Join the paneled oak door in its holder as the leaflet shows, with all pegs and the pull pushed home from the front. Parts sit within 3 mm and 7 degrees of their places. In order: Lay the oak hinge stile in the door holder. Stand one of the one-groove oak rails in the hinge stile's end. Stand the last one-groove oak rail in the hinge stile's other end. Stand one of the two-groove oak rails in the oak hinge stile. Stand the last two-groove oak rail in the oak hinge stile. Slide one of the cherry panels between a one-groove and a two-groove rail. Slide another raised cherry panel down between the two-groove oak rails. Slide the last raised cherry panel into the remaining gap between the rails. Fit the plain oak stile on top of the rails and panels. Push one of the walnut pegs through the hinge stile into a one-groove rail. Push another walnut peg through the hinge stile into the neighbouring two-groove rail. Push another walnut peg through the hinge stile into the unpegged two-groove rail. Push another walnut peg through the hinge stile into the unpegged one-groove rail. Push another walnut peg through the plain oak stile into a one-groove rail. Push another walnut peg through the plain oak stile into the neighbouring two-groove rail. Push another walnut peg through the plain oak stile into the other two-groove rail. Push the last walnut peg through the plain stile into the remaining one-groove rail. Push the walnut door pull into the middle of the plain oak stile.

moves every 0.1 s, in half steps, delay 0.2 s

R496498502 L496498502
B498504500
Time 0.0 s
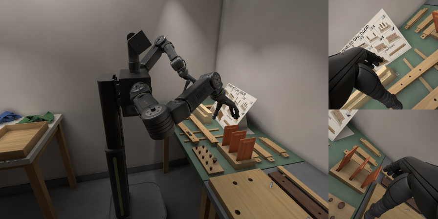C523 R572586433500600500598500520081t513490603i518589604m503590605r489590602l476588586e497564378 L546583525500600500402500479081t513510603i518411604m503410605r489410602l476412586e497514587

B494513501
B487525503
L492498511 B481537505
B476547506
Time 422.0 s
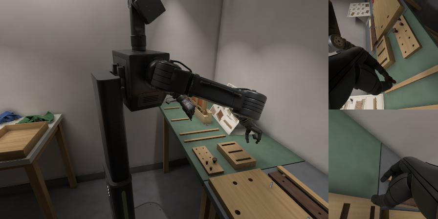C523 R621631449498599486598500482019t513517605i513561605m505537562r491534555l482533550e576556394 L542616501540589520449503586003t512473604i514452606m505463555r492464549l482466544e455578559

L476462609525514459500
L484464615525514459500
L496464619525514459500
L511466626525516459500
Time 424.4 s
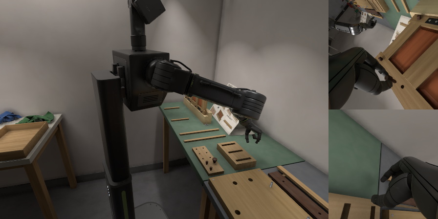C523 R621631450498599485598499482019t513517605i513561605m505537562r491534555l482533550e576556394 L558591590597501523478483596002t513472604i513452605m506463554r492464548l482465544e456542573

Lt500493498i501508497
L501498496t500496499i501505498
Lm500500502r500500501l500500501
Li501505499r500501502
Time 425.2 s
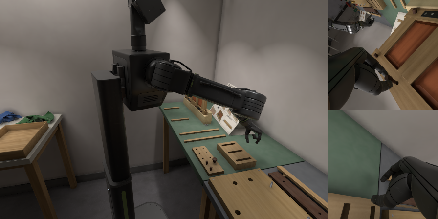C523 R621631450498599485598499482019t513517605i513561605m505537562r491534555l482533550e576556393 L560591591597500524477483596003t513472604i514451606m506462555r492465549l482466545e458543572

hold
L501498498500502500500
L504498501500506503500m500501501
L506498502500508503500
L506496502500508503500
L509498502
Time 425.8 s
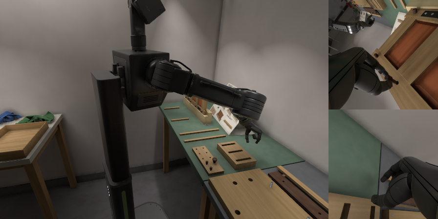C523 R621631449498599485598499482019t513517605i513561605m505537562r491534555l482533550e576556393 L561591592598501521479483596003t513473604i514451606m506463556r492465549l482466545e460543572

L508498499
L506498499
hold
hold
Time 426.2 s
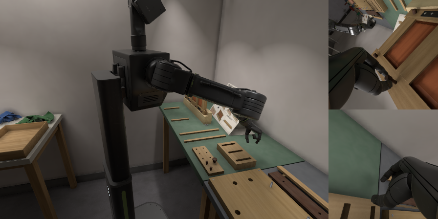C523 R621631450498599485598499482019t513517605i513561605m505537562r491534555l482533550e576556393 L562591592598502519482482597003t513472604i514451606m506463556r492465549l482466545e463543572

hold
L501498498
L506498499
L507498500500502500500
L510498500
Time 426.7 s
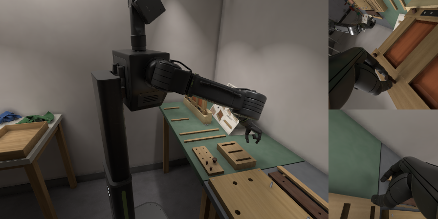C523 R621631449498599485598499482019t513517605i513561605m505537562r491534555l482533550e576556393 L563591592598502519482482597003t513472604i514451606m506463556r492465549l482466545e463543572

L510498500
L510498500
L510498500501502498500
L510498500
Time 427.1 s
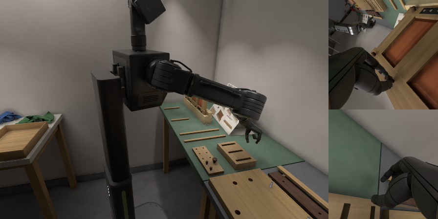C523 R621631450498599485598499482019t513517605i513561605m505537562r491534555l482533550e576556393 L565591593598502518482482597003t513472604i514451606m506463556r492465549l482466545e466544571

L512496501
L512496501
hold
L503498500
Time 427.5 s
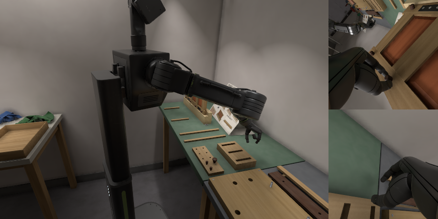C523 R621631450498599485598499482019t513517605i513561605m505537562r491534555l482533550e576556393 L567591593599501517483482597003t513472604i514451606m506463556r492465549l482466545e469545571

hold
L500498497
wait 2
L498498496t500498500i500503499
L495498496500502500500t500499500i500500501
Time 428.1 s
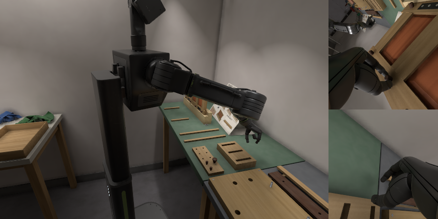C523 R621631449498599485598499482019t513517605i513561605m505537562r491534555l482533550e576556393 L568591594598501517483482597003t513472604i514451606m506463556r492465549l482466545e469545570

Lt500501500i500499500
Lt500502500i500498500
Lt500503500i500498499
Lt500503500i500497500
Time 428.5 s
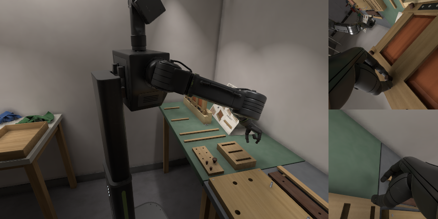C523 R621631450498599485598499482019t513517605i513561605m505537562r491534555l482533550e576556393 L567591593599501517484482597005t513474604i513450606m506463556r492465549l482466545e469545570

L498498496t500510500i499490499m500500502r500500502l500500501
Lt500515500i499488499m500500504r500500503l500501502
Lt500516500m500500504l500502502
Lt500513500i500495500m500500504r500500503l500501502
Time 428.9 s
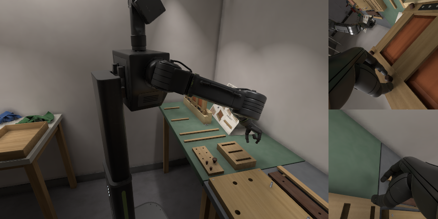C523 R621631449498599485598499482019t513517605i513561605m505537562r491534555l482533550e576556393 L567591593599501516484482597017t513482604i513442605m506464558r492465551l482467546e469545570

hold
Lm500500502l500500501
Lt500501500r500500501l500500501
R494500495500496500500t500503500i500499500 L497498498t501499500l500500501
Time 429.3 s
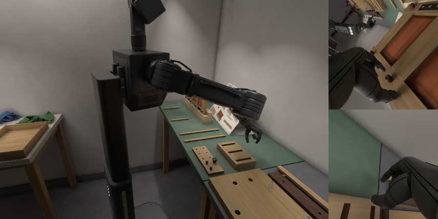C523 R621631449498599485598499482019t513517605i513561605m505537562r491534555l482533550e576556393 L567591593599501517484482597031t512494604i513436605m506464562r492465554l482468548e469545570

R484500491502488501500t500507499i500494499m500500499r500500499l501500499 L494498498t501497500
R468502483502478501500t500503500i500498500m500500501r501500500l501500500 L486498495t501496500r500501501l501500501
R451502476503466502500t500503499i500497499r501500500 L479496492t500495500e489488504
R438504469503456502500t500499500i500500501m500500501r500500501 L471488489t500495500
R431504466505452504500 L464476488t500495500
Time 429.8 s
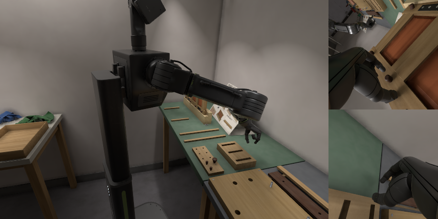C523 R618632448499599486599500489013t513521604i513558605m505537562r492534555l482533550e575556388 L566591593599501517484482597029t513491604i513436605m506464562r492466555l482468549e467545571

R429506465505450504500t499499500e480482426 L466456489t500495500
R431506466505452504500 L476434492
R432506467504452505500 L486424495t499498500
R432506467504452505500 L494432498
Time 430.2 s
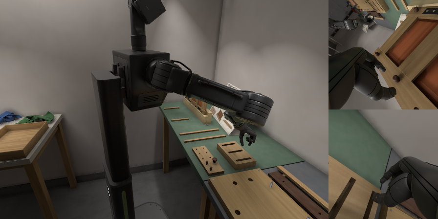C523 R608632443501599488599501516014t513521604i513558606m505537563r492534556l482533550e572553376 L561587592599501517484482597023t513486604i513436605m506464562r492466555l483468550e460539572

R431506466504450505500 L497452498
R429506465505450504500 L498472499
R429504465506450505500
R429506465506450505500
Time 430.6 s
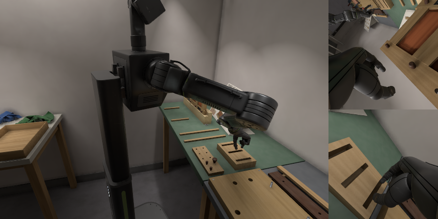C523 R597633438502599490590502543014t512521604i513558606m505537563r492534556l482533550e567551365 L560577592599501517484482597022t512485604i513437605m506464562r492466555l483468550e456535573

R428506466505450504500
R429506465505450504500
R429506465505448504500
R429504465504448505500
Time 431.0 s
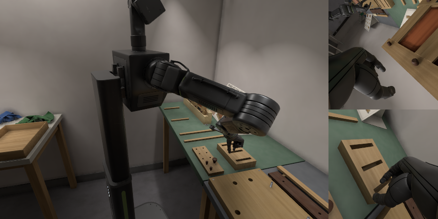C523 R585634433503600494575502567014t512521604i513558606m505537563r492534556l482533550e561548355 L560576592599501517484482597022t512485604i513437605m506464562r492466555l483468550e456535573

R431506466504450505500 L498498496
R432506467505452504500
R434506468505452504500
R432506467505452504500 L498498499
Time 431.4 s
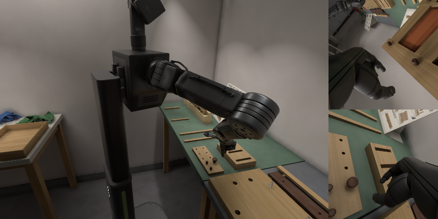C523 R574635427502600496552502585014t512521604i513558606m505537563r492534556l482533550e555545348 L560576592599501516484482597022t512485604i513437605m506464562r492466555l483468550e456535573

R438512469505456504500
R449524475504464505500
R464534481502474504500
R480538490
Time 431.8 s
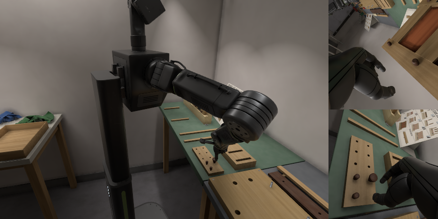C523 R563636422501600499528500596014t512521604i513558606m505537563r492534556l482533550e551543344 L560576592599501516484482597022t512485604i513437605m506464562r492466555l483468550e457535573

R491530496
R497518498
hold
hold
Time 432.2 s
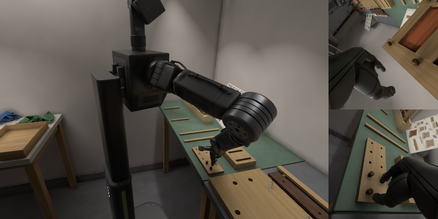C523 R560642421500600500520500598014t512521604i513558606m505537563r492534556l482533550e553545346 L560576592599501516484482597022t512485604i513437605m506464562r492466555l483468550e457535573

hold
hold
hold
hold
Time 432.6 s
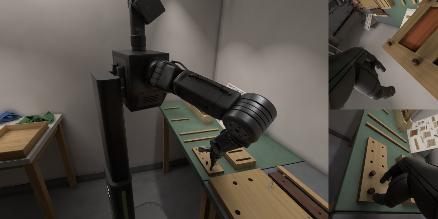C523 R560643421500600500520500598014t512521604i513558606m505537563r492534556l482533550e553545346 L560576592599501517484482597022t512485604i513437605m506464562r492466555l483468550e457535573

R497500500
R496500502
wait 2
R500500500
hold
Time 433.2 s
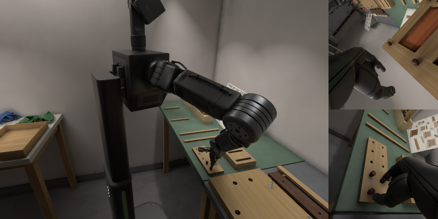C523 R560643421500600500520500598014t512521604i513558606m505537563r492534556l482533550e553546346 L560576592599501517484482597022t512485604i513437605m506464562r492466555l483468550e457535573

hold
R498506499
R498514499
R500526497501500498500
R500536497
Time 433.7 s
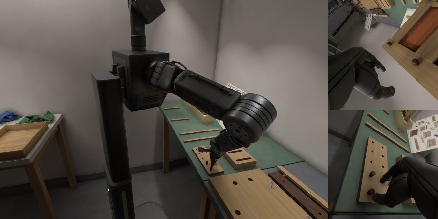C523 R560643421500600500520500598014t512521604i513558606m505537563r492534556l482533550e553546346 L560576592599501517484482597022t512485604i513437605m506464562r492466555l483468550e457535573

R498536499
R498528499
R498516499
hold
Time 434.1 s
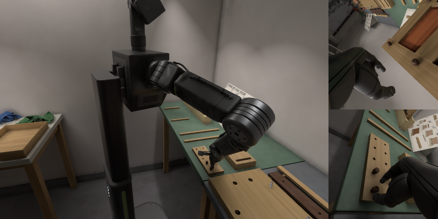C523 R561649421500600500520500598014t512521604i513558606m505537563r492534556l482533550e554550348 L560576592599501517484482597022t512485604i513437605m506464562r492466555l483468550e457535573

hold
Rt500502500i500495499
Rt500504500i500493499
Rt500504500
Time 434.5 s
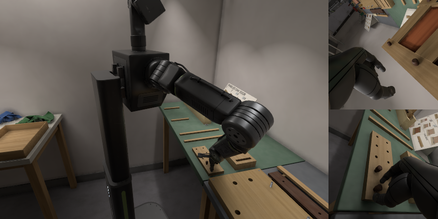C523 R560650421500600500520500598014t512521604i513558606m505537563r492534556l482533550e554551348 L560576592599501516484482597022t512485604i513437605m506464562r492466555l483468550e457535573

Rt500504500i500496500
Rt500503500i500496500
Rt500503500
Rt500504500i500496500
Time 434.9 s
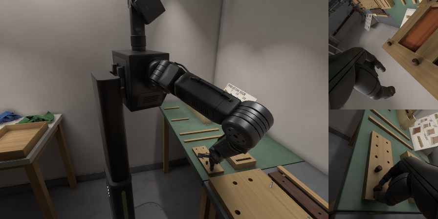C523 R560650421500600500520500598006t513525604i513551605m505537563r492534556l482533550e554551348 L560576592599501517484482597022t512485604i513437605m506464562r492466555l483468550e457535573

Rt500501500i500498500
Rt501506498i501494498m500500499r500500499l500500499
Rt501510497i502490496m500500497r500500497l500500498
Rt501511496i502489495
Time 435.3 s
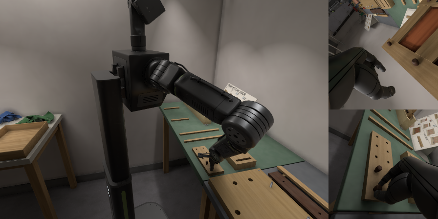C523 R560650421500600500520499598004t512526605i513549606m505537563r492534556l482533550e554551348 L560576592599501517484482597022t512485604i513437605m506464562r492466555l483468550e457535573

Rt501512497i502489496m500500497l501500498
Rm500500497r500500498l501500498
Rr500500498
Rm500500497r500500498l500500498
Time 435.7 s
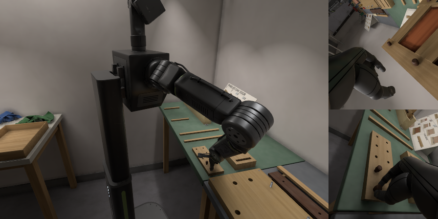C523 R561650421500600500520500598002t513528604i514548605m506537559r492534553l483533548e554551348 L560576592599501516484482597022t512485604i513437605m506464562r492466555l483468550e457535573

hold
Ri502488496m500500497r500500498l500500498
R498498499
R498492499
R498486499m500501498r500501498l500501498
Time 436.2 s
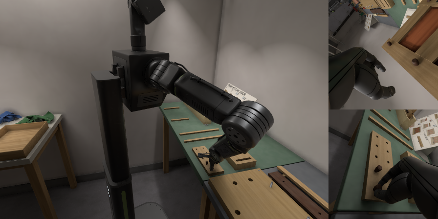C523 R561650421500600500520499598002t513528604i514548605m506537555r492534550l482533545e554551348 L560576592599501517484482597022t512485604i513437605m506464562r492466555l483468550e457535573

R498478499
R498470499
R498466499
R489468494r499501499l500501500
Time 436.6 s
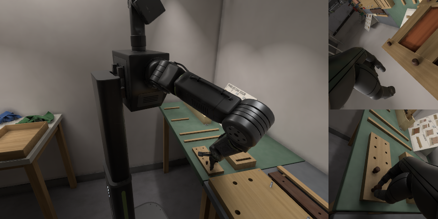C523 R561647421501600500520499598003t513528604i514548605m506538553r492534548l482534543e553549347 L560576592599501516484482597022t512485604i513437605m506464562r492466555l483468550e457535573

R474474485
R449480472
R422488457
R410496450
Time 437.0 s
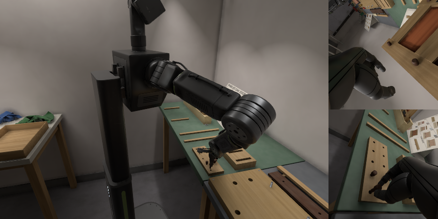C523 R558642419501600500520499598003t513528604i514548605m506538553r491535547l482535543e550545344 L560576592599501516484482597022t512485604i513437605m506464562r492466555l483468550e457535573

R418498456
R441500469
R466500482
hold
